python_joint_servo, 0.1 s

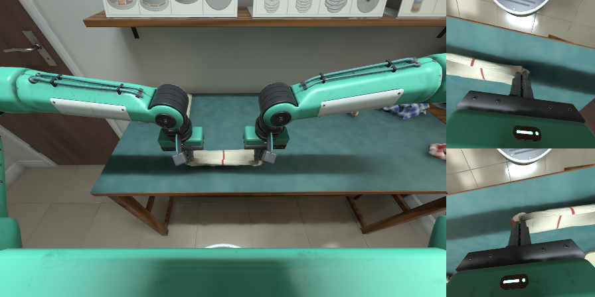R joints 110 37 -106 129 94 -77 89, 436 -113 880, 10 1 -99, -1 100 0, 2. L joints 104 38 -100 129 91 -81 92, 433 107 879, 11 -2 -99, -2 100 -2, 3. Torso joints 499. Base. Head 0 50. Camera 131 0 1285, 64 0 -77, 0 -100 0
right.servo_j([1.922, 0.645, -1.855, 2.251, 1.641, -1.339, 1.557])
right.gripper.move(0.002)
left.servo_j([1.814, 0.655, -1.741, 2.260, 1.595, -1.418, 1.614])
left.gripper.move(0.003)
torso.move(0.499)
base.move(0.000, 0.000, 0.000)
head.move(-0.002, 0.874)

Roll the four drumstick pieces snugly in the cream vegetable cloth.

right.servo_j([1.918, 0.642, -1.858, 2.227, 1.642, -1.348, 1.534])
right.gripper.move(0.000)
left.servo_j([1.812, 0.654, -1.744, 2.237, 1.592, -1.425, 1.593])
left.gripper.move(0.000)
base.move(-0.008, 0.000, 0.000)
head.move(-0.002, 0.871)
